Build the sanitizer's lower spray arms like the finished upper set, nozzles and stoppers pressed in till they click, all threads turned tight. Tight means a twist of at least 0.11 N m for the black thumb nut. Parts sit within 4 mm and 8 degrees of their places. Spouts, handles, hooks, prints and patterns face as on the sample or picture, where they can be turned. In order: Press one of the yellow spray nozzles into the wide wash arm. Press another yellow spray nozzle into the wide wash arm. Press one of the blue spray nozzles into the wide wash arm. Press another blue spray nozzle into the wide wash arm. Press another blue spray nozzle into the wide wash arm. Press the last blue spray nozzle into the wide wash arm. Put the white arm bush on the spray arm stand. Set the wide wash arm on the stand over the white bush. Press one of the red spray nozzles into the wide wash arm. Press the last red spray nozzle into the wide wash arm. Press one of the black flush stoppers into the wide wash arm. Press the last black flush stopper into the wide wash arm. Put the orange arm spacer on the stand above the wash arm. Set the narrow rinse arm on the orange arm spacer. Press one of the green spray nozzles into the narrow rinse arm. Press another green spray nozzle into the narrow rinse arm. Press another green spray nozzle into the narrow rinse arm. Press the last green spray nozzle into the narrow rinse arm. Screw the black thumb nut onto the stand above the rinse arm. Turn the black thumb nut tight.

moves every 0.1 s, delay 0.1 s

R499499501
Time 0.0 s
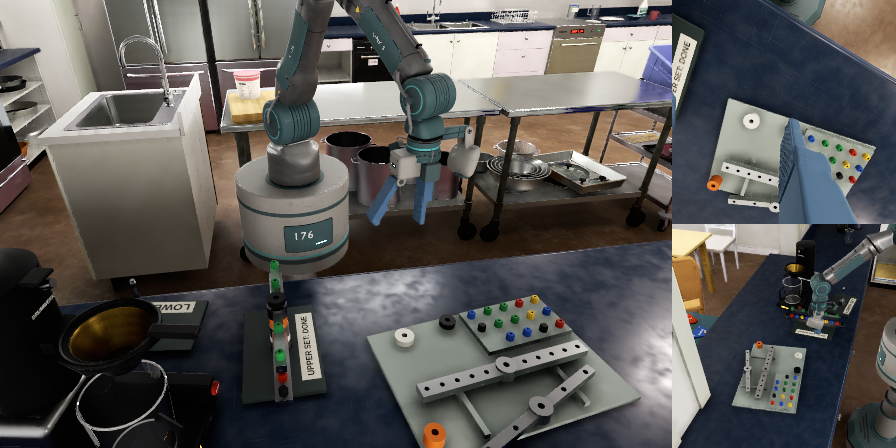C531 R537618451499600501594500534090e490505517

B504503500
B513512500
B525523500
B534531500
B539535500
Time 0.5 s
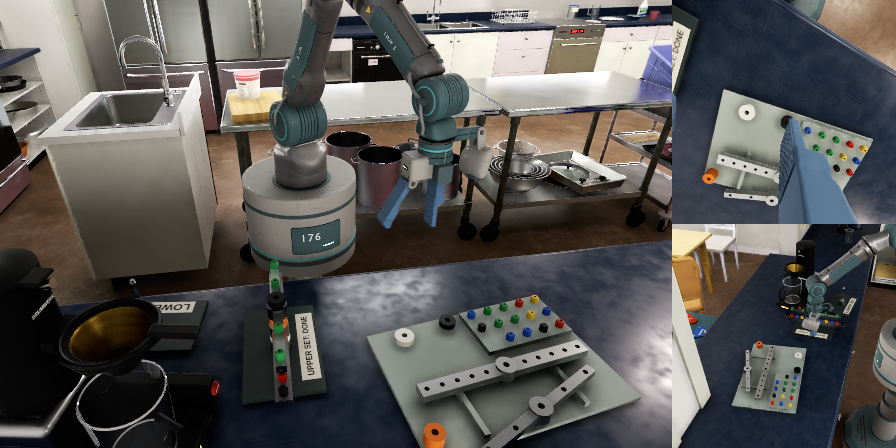C531 R545618447500600500594500534090e497505514

B538534500
B532529500
B522519501
B510509501
hold
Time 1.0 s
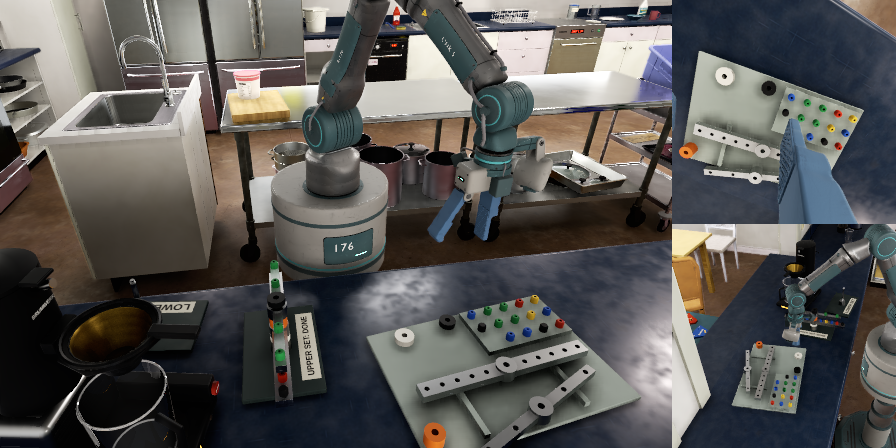C531 R566619437499600501594501534090e518505503

hold
hold
hold
hold
hold
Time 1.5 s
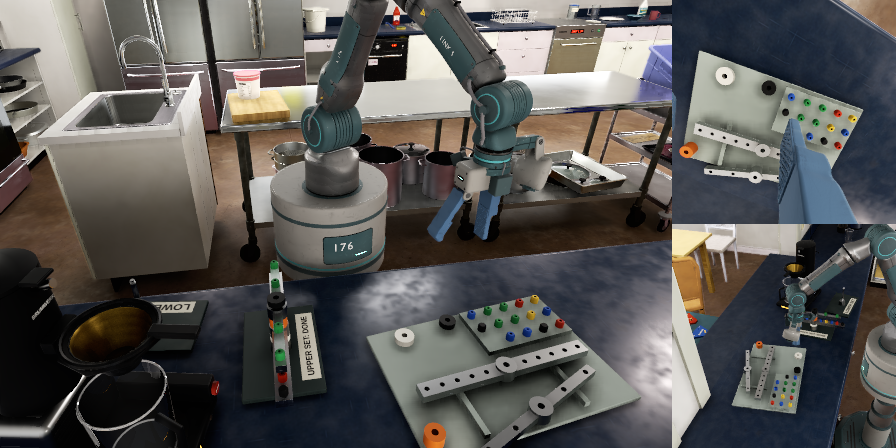C531 R565618437499600501594500534090e519505503

hold
R503503503500496500460
R509508504500490500460
R515514506500484499460
R518517508500481499460
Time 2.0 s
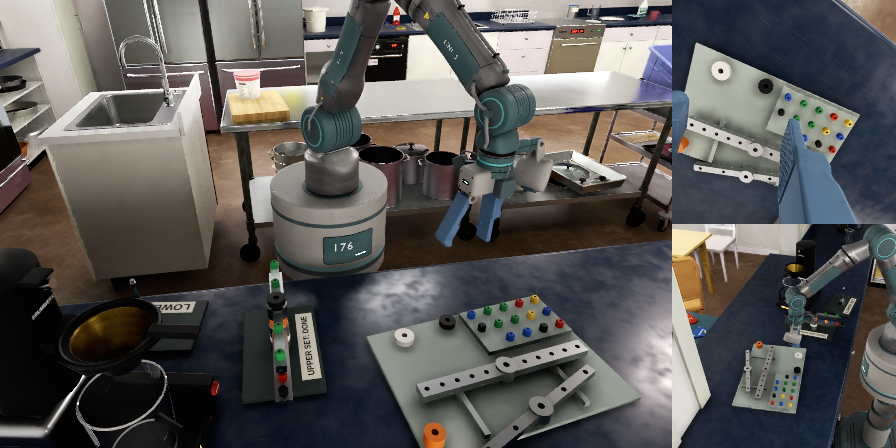C531 R568621438499600501590500543071e520505502

R519519509500479500464
R520519509500478500500
R521519509499478499500
R521520510500478499500
R521520510500478500500
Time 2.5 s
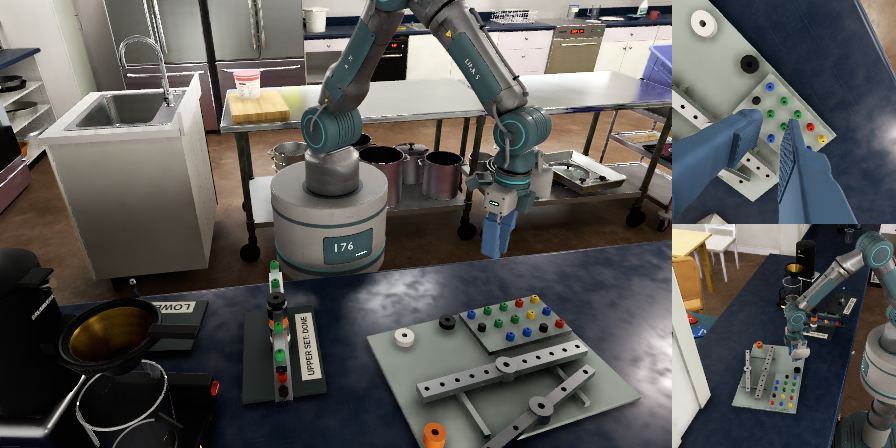C531 R579632442500600500566500575022e528510499

R520519508500478500500
R520519508500478499500
R520519509500478499500
R520520509500478499500
R521520509500478499500
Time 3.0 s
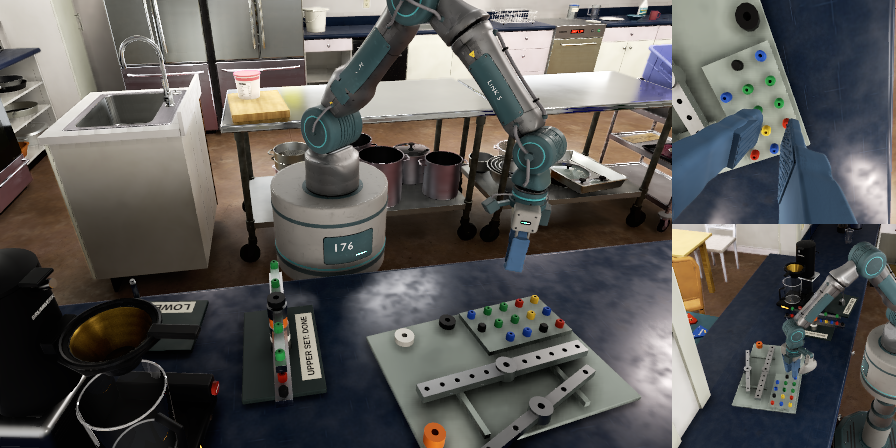C531 R591643446499600501530500595022e538516496

R521519509500478499500
R520519509500478500500
R518518508499479500500
R516516508500481499500
R514513507500485499500
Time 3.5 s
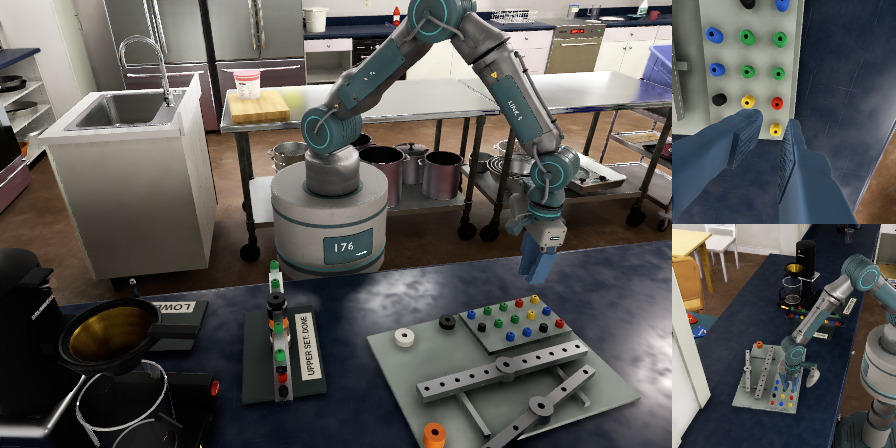C531 R602654450499600500490500599022e548524494

R512511505500488499500
R508511504500490499500
R505509503500493500500
R501505502500497500500
hold
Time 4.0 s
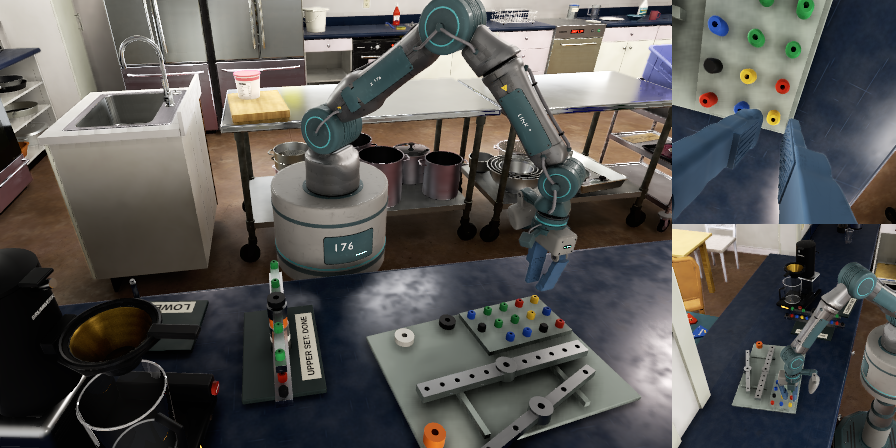C531 R608661452499600501471499596022e554529493

hold
hold
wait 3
R498497501
hold
hold
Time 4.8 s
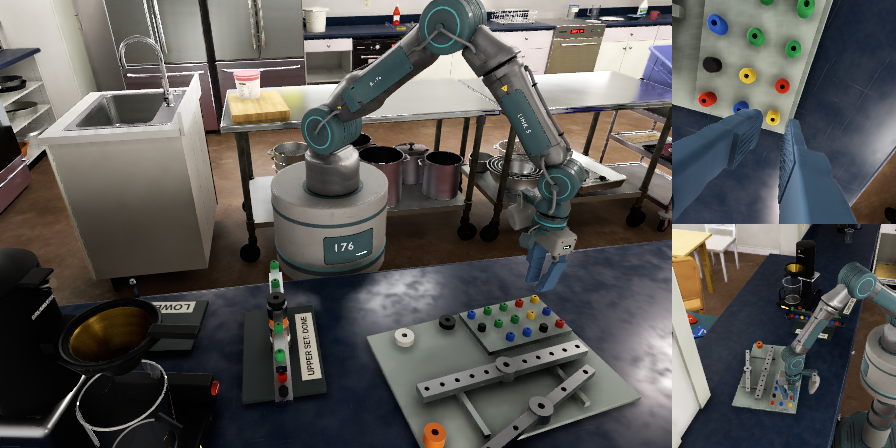C531 R608660453500600501471499596022e554529493

hold
R500506500
R501514500
R501518500499500499500
R501518500
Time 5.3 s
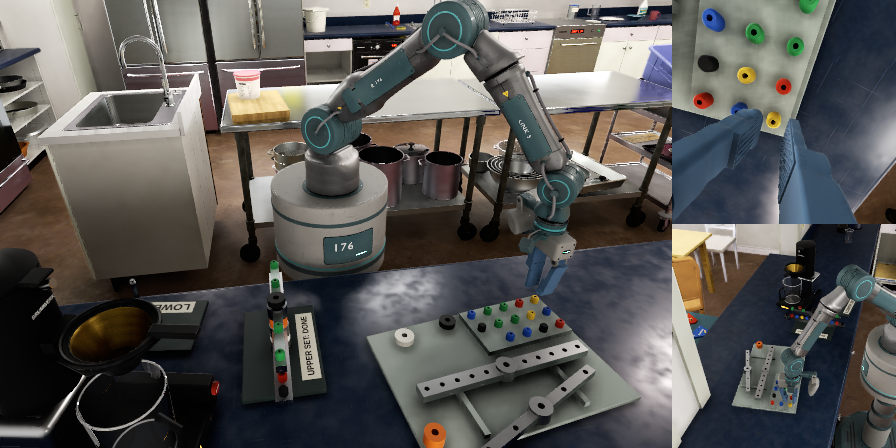C531 R608665452500600500471499596022e555531492

R500515501
R499513501
R499508499500500500500
R499503498
hold
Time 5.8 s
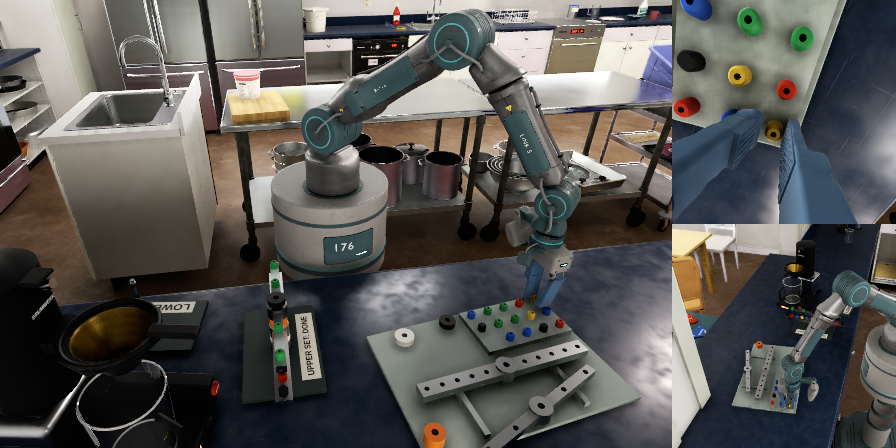C531 R609672452500600500471500596022e559536490

hold
R499498501500500500478
hold
hold
hold
hold
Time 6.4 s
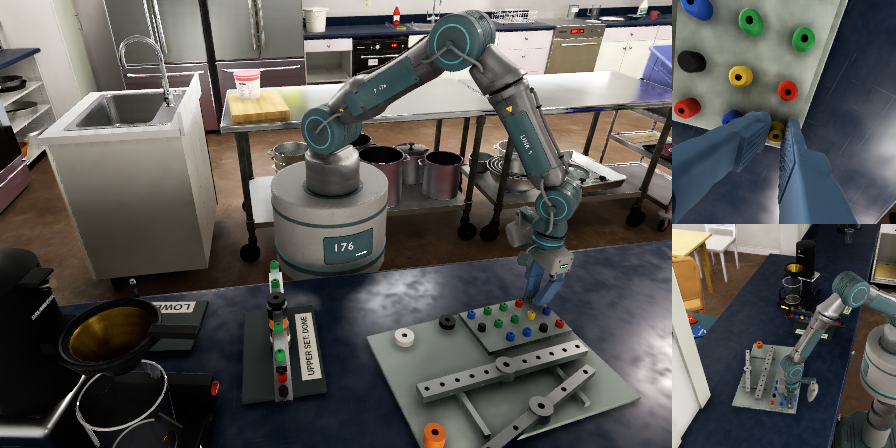C531 R609672452500600500471500596014e559536490

hold
R499497500
R499490500
R497481499
R491475493
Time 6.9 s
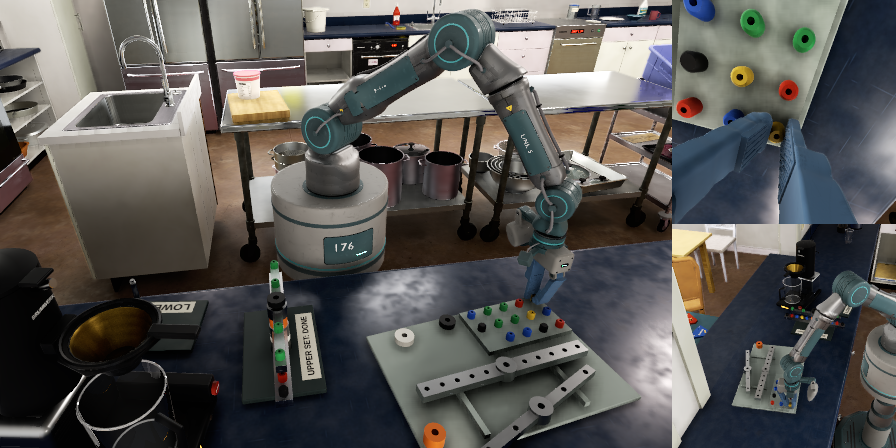C531 R609671451500600500471500596013e558536490

R483473484
R473481473
R467490465
R464496462
R464495462
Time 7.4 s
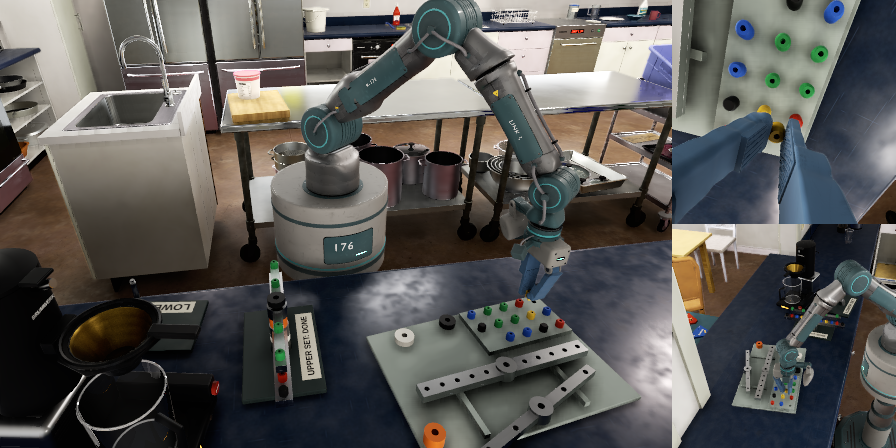C531 R599661441500600501471500596013e549530486

R464495463
R464495463
R464496462
R464496462
R464496463
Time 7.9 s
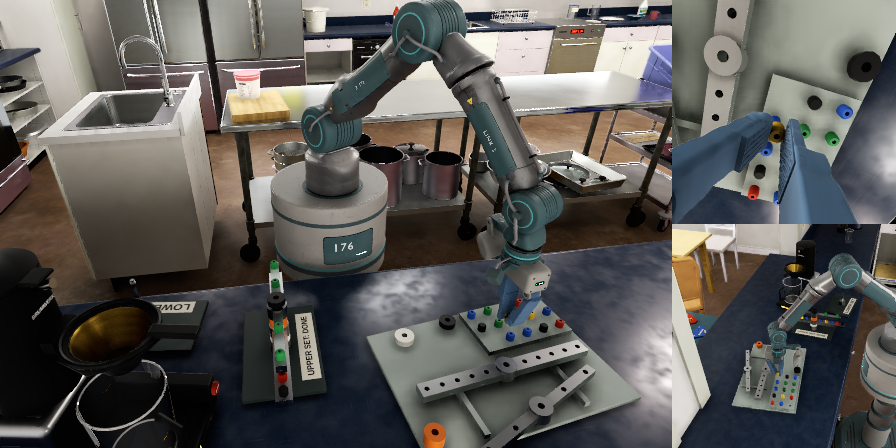C531 R580659420500600501471499596013e539530476

R464496463
R465496464
R468497467499499500500
R475499474
R483502483
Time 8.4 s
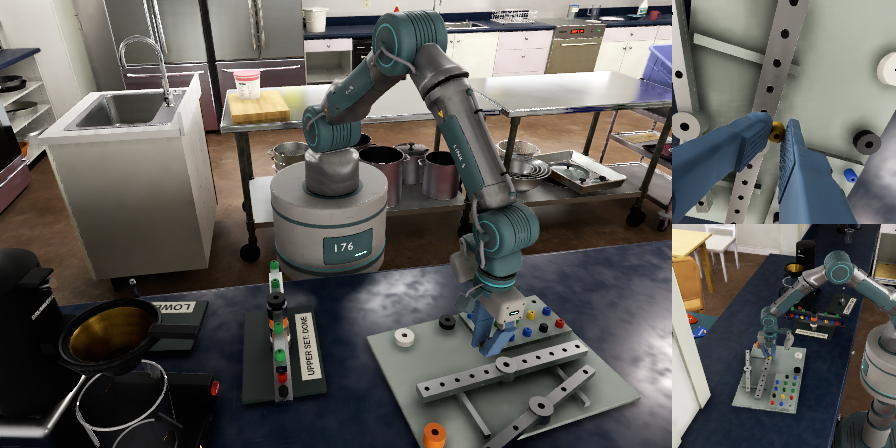C531 R562658400501600501470500596013e529534467

R492501492
hold
hold
hold
R499499501
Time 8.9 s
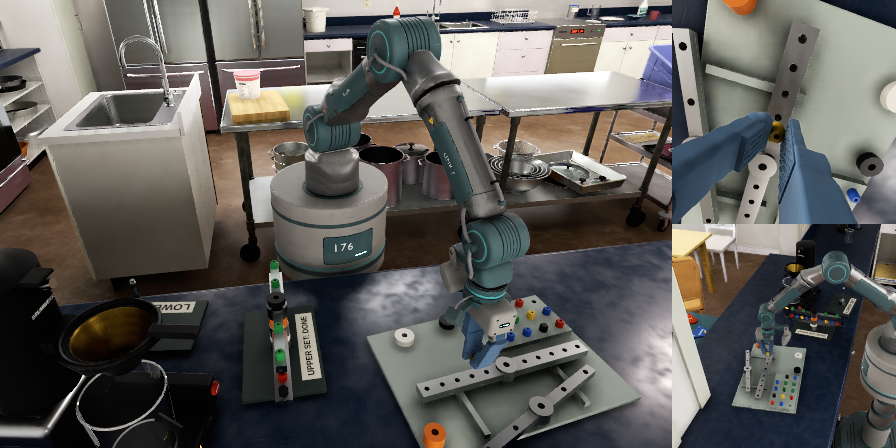C531 R558658395500600500470500595013e527536464

hold
R499504501
R500514502500501501500
R500518502
R500515501
R499512501
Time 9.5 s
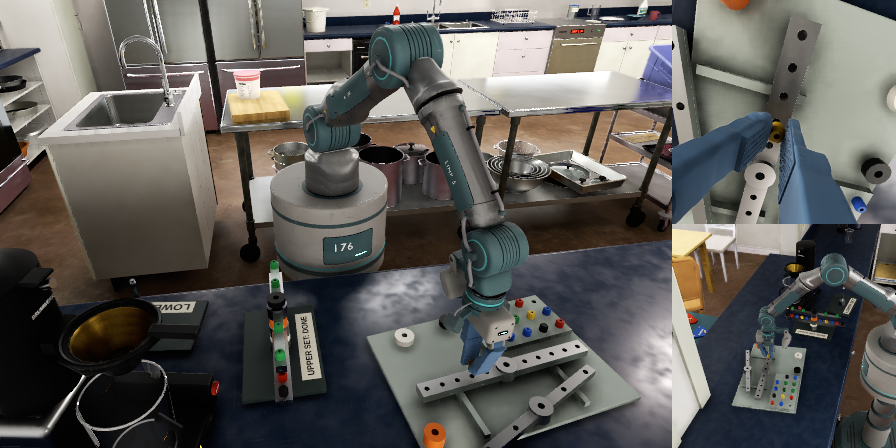C531 R558664395499600500471500596013e528539462

R499511502
R498512502
R498516502501500500500
R498516502
R498515503
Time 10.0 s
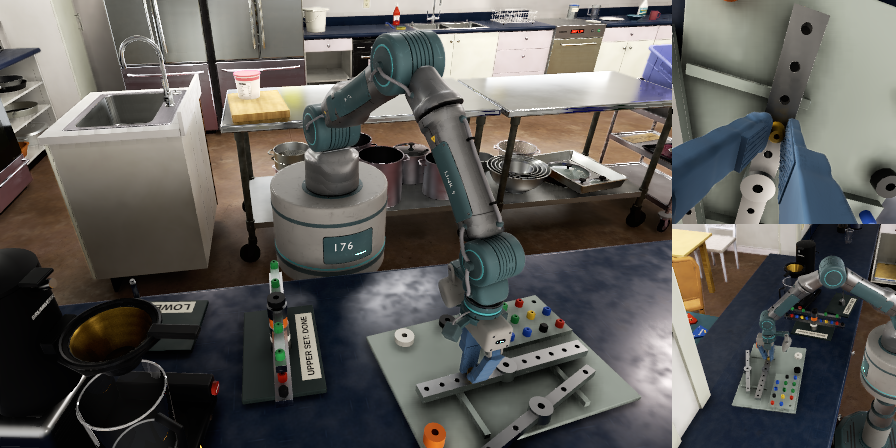C531 R558668395500600500471500596013e528541461

R498511502
R498503502
R499499501
hold
R498499502
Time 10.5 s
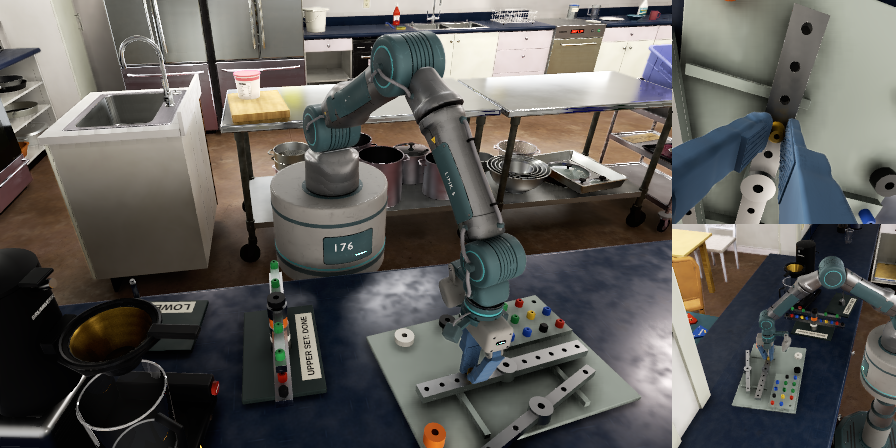C531 R558668395500600501471499596013e528541461

hold
hold
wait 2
R500499501500500500510
R500499501500500500509
hold
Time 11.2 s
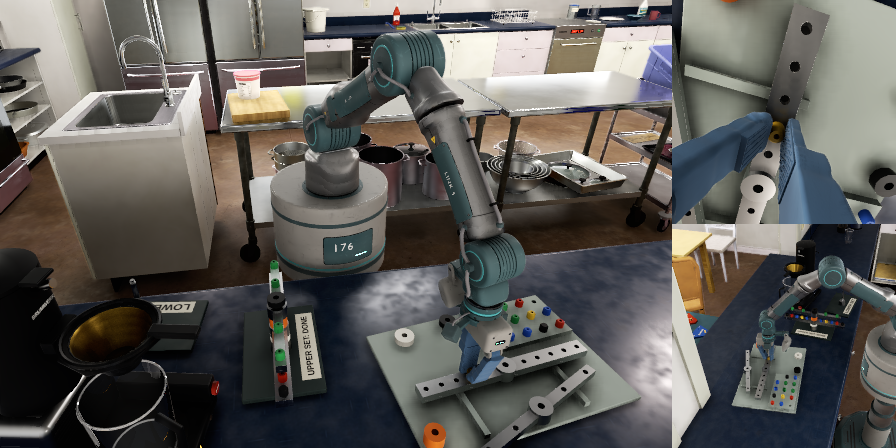C531 R557668395500600500471499596013e528541461

hold
R499499501
hold
R499495501
R499490502
R503485506
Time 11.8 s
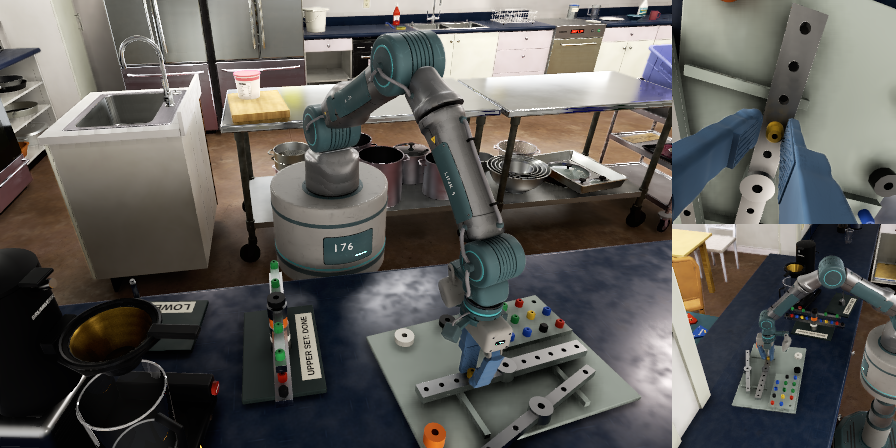C531 R557667395500600501471499596023e528541461

R510481512
R520484521
R529492530
R535499534
R536502536
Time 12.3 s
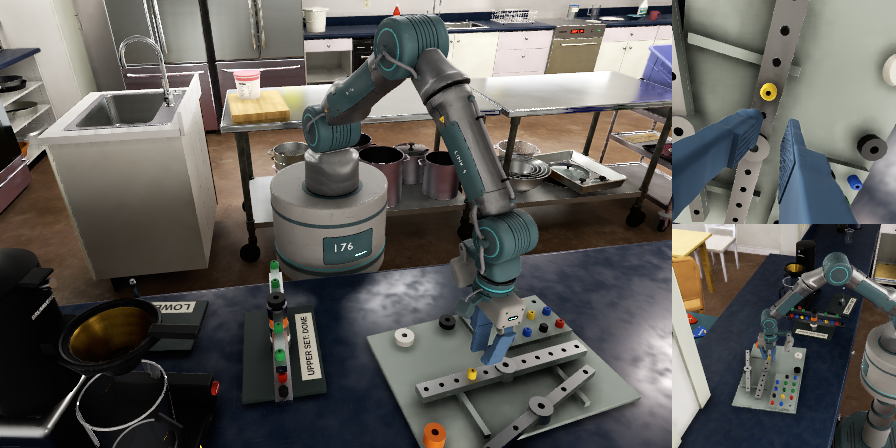C531 R565661404500600500471500596023e531535468

R535502536
R535501536
R535501536
R535502536
R534502535
